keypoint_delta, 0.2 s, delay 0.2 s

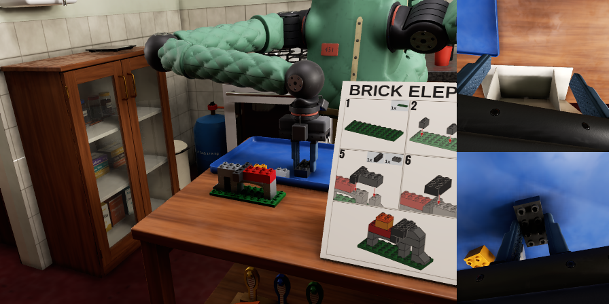R 160 376 911, 0 100 0, 89 0 -46, 30. L 485 81 760, 0 100 0, 80 0 -60, 110. Camera 400, -2 34 94, 100 7 0

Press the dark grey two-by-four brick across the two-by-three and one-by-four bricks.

R479457490511501495492500504 L500500500501500500501500500
